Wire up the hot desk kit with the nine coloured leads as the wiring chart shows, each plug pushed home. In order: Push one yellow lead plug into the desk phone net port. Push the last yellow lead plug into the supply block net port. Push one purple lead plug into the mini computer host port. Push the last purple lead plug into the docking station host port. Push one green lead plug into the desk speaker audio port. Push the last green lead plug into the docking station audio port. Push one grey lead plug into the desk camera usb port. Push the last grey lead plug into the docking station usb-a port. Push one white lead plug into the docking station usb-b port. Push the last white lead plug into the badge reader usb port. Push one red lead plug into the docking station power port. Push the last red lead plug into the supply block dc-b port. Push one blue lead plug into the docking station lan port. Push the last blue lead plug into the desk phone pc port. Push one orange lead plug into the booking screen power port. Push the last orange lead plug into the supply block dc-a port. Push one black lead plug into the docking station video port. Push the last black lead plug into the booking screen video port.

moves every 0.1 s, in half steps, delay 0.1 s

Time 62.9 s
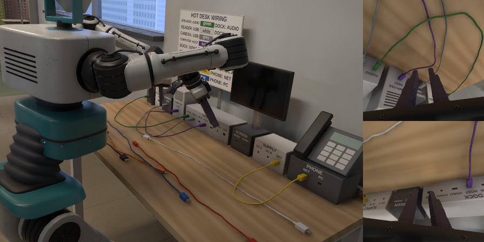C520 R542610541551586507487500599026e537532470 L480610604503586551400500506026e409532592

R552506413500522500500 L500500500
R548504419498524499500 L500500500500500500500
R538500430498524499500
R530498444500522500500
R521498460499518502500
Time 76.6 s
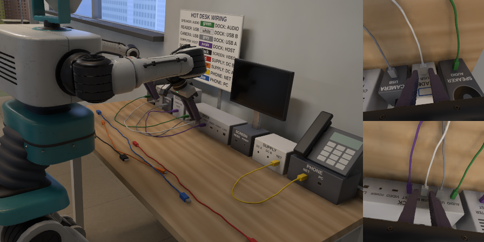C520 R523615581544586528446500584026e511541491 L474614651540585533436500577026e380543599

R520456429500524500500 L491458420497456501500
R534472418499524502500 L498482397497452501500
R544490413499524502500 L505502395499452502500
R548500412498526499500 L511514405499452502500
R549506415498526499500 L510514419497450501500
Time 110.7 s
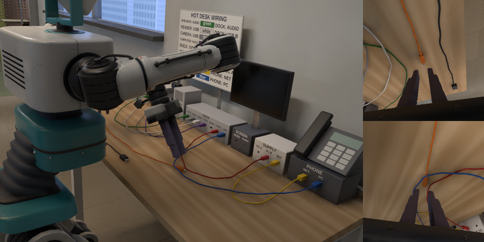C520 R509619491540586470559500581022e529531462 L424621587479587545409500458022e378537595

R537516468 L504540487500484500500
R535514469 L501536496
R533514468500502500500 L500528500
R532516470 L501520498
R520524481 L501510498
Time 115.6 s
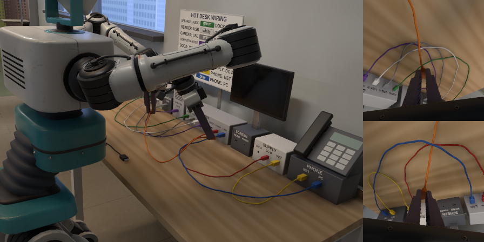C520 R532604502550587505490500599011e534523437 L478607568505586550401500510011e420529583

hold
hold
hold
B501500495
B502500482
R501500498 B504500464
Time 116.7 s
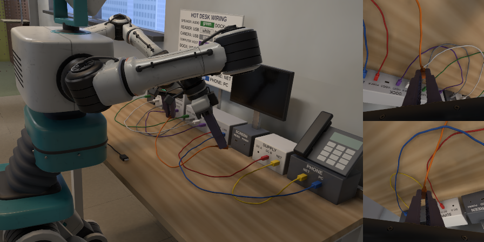C520 R541604476550587494513500599011e528523412 L503607553516586548406500533011e451529580

R499500502 B502500480
L497500503
R499500504
R499500502
hold
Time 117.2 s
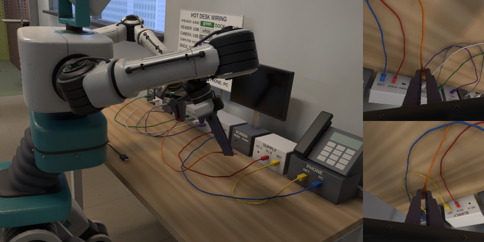C520 R542604472549587492516500599011e527523409 L506607550518586547407500536011e455529579

hold
R518500502500492500500 L518502491500506500500
R539500504500484500500 L536506480500512500500
R546496502500478500500 L554504468500516500500
R544488501500474500500 L567498460500520500500
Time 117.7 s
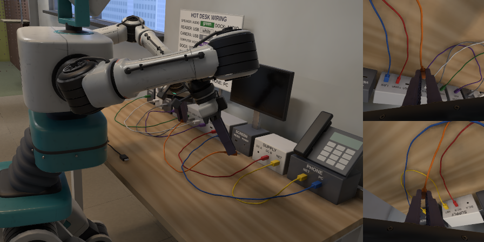C520 R547604473550587495508501600011e526524404 L512608547520586546409499542011e459530576

R544482501500472500500 L575494454501522498500
R546484502501472498500 L576492450499524497500e533500454
R546490502503472499500 L576492450498524499500e532498451
R545498503502472501500 L576494450499522497500
R542510505500472500500 L577504453499522497500
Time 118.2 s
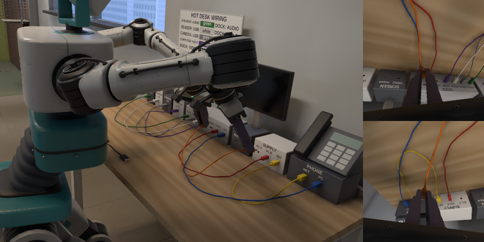C520 R561600473549587511479500598011e524526393 L534606533530587540421500561011e468531563

R539522508500472500500 L579514460501522498500
R534528511501472498500 L577528469501522498500
R529534509501472498500 L572542478501524498500
R526538510500472500500 L557550491499524497500
R524538512500474500500 L540548498499522497500
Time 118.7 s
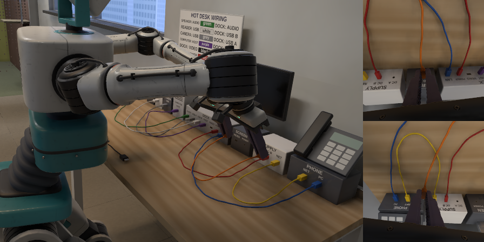C520 R569607475545587522456500590011e524532389 L552614525537587534434499575011e474540552

R516530509500478500500 L526538504500518500500e499518502
R511522505502484501500 L515526505500512500500
R505512504 L506514502
hold
R500498500
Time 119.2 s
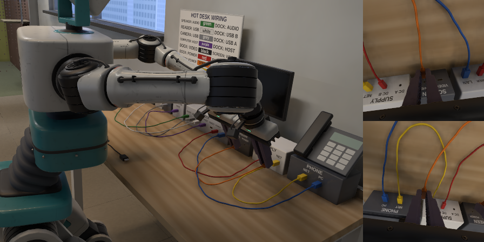C520 R573614477541587529443499582011e524535389 L558621525541587529443500582011e474544552

hold
hold
L510498503
L517498505
L513500504
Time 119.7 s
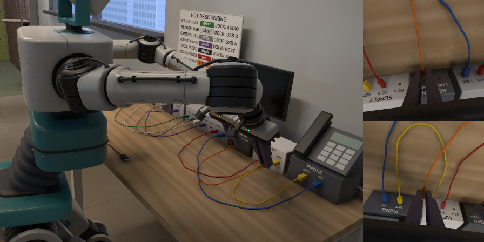C520 R573614477541587529443500582011e524535388 L559621526541587529443500582011e474544551

L509500505
L508500507
L510500507
L512500510
L517500512503500497500
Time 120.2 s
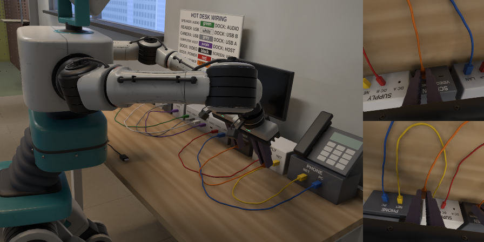C520 R573614477541586529443500582011e524535388 L562621527540587528443500582011e474545550

L522500515504500495500
L526500518504500493500
L524500518
hold
hold
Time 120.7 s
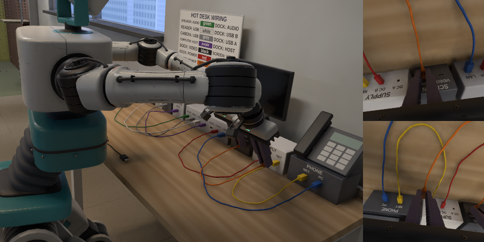C520 R572613477541586529443500582011e524535389 L563621528541587529443499582011e475546549

L510500507
L503498503502500494510
L502498501
hold
hold
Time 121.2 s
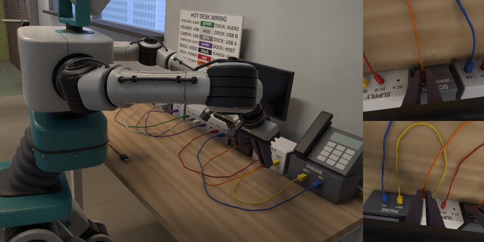C520 R573614477541587529443500582011e524535389 L563621528542585530443500582021e475546550

R499500504 L500496500
R494500519 L492482498
R490496539 L482466497500496500500e495468509
R480486557e514484550 L463460512500488500500
R473478567 L441458528499482502510
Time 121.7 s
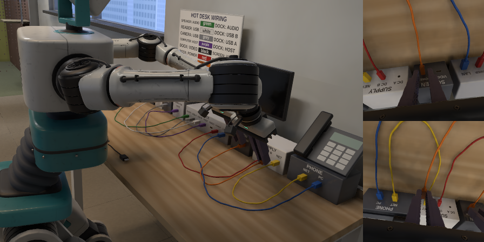C520 R571612485541587529443499582011e526533395 L559615529542585532439500580021e473540553

R471474575 L423462547499480502500
R473482575 L412468561499476502500
R484508572 L406478567499476502500e456470568
R498534566 L405484571499476502500e450474568
R507546550 L406488574499474502500e446480565
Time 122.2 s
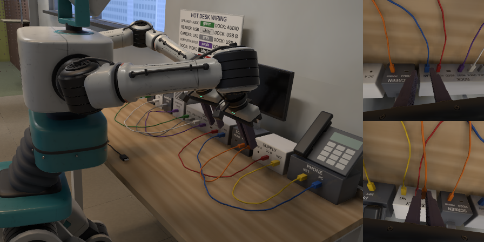C520 R566614506541587528443500582011e529532414 L533606547534585540423501564031e462531572

R513548533 L405490575499474502500e444484560
R511538518 L405494575499474502500e437488560
R507526511 L407498578499474502500e434492557
R505512506 L409498579501476503500
L409500579499476502500
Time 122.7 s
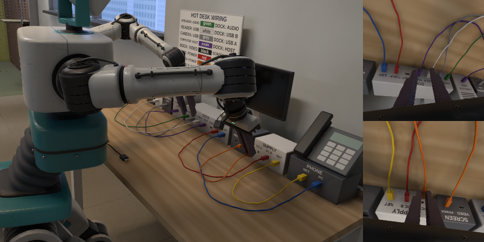C520 R568621510541587529443500582011e530537421 L510605566525586545411501546031e444528589

L407502578499474504500
L409502579499474502500e416504541
L411504579499476502500e412504535
L409506579501476503500e408512532
L409506579501476503500e406518525
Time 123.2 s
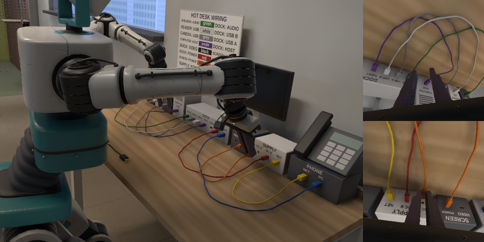C520 R568621510541586529443499582011e530537420 L485606588514586549403501525031e419530601

L411506577499476502500e402522520
L411508577499474502500e402526514
L413510578502474501500e404528506
R500502500498500499500 L419510571502476501500
R500500500 L428508564500476500500
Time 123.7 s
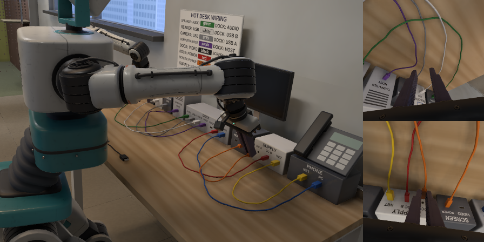C520 R568621510541587528443500582011e530538421 L461608609502586550400501502031e392538604

L440510553499476502500
L452510542499476502500
L466508529502482501500
L478506518502488501500
L489502509
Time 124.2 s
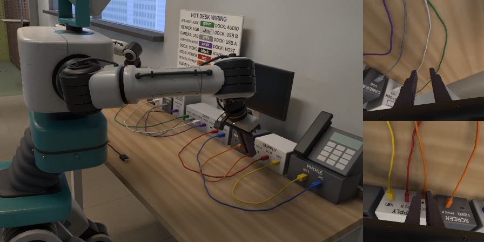C520 R568621510541587528443500582011e530537421 L449610619492587550401501484031e382542602

L497500503500498500500
hold
hold
R506500508
R512500514
R511500512
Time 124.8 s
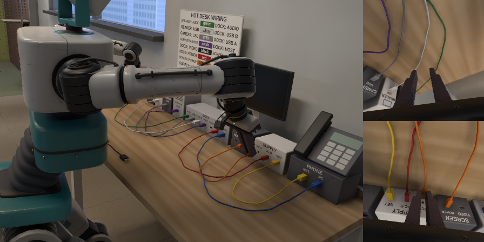C520 R570621512541587528443500582011e530538423 L449610619492587549401501483031e382543602

R508500507
R509500505
R510500507
R512500508503500499500
R516500509
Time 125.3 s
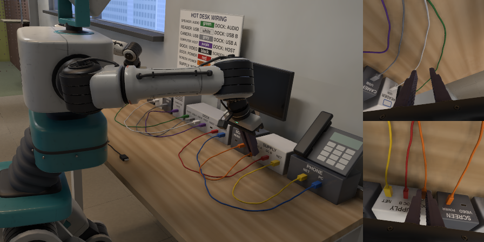C520 R572621513541587528443500582011e530539424 L449610619492587549401501483031e382543602

R521500513503500497500
R524500516504500495500 L502502501
R523500513
hold
hold
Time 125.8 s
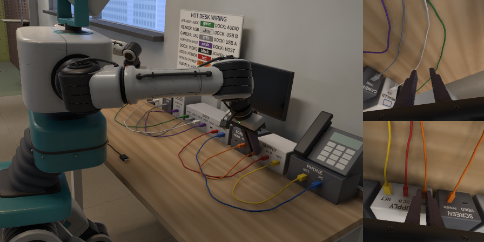C520 R573621514541587529443500582011e530539426 L449610619492586550401501483031e382543602

R511500505
R504498501504500495510
hold
R503498503
hold
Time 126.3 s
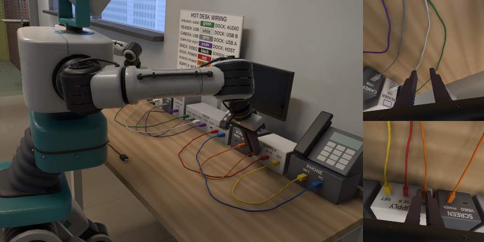C520 R574621515543585530443500582021e530539425 L449610619492587549401501483031e382543602

R499500497
R494484494500504500500
R485464489500508500500
R467450486500520500500
R448446478500536500510e491452508
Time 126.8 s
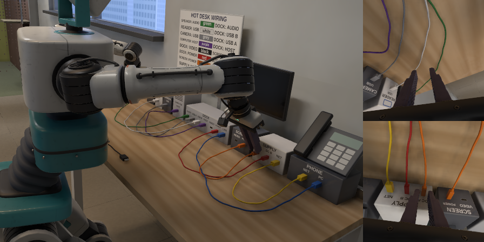C520 R570614512545585526450500586021e530535423 L449610619492587549401501483031e382543602

R425456473500544500500
R406474467497546501500
R397494466497548501500
R394508469499550502500
R398516471499550502500
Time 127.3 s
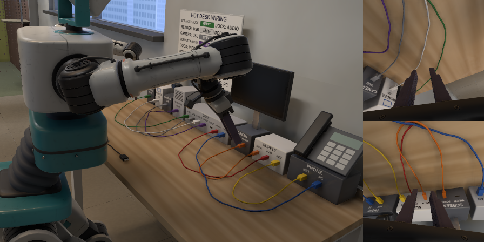C520 R548608505552585508486500599031e527527432 L449610619492587549401501483031e382543602

R408516472499548502500
R421510478499548502500
R435504480497546501500
R454500486497538501500
R471498491499526502500
